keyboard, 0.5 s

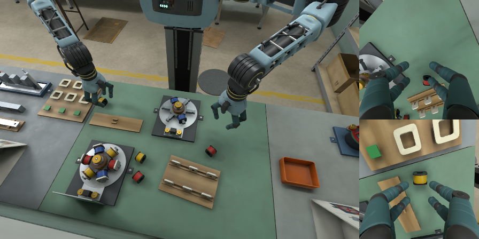R -324 592 472, 0 100 1, 44 -1 90, 38, tips 18 -27 131, 19 27 131, -19 27 131, -19 -27 131. L 167 531 336, 0 100 0, 66 0 -76, 38, tips 19 27 131, 19 -27 131, -19 -27 131, -19 27 131. Base. Camera 647, 0 85 53, 100 0 0

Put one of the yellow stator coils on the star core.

R> d2 f6 w2 q1
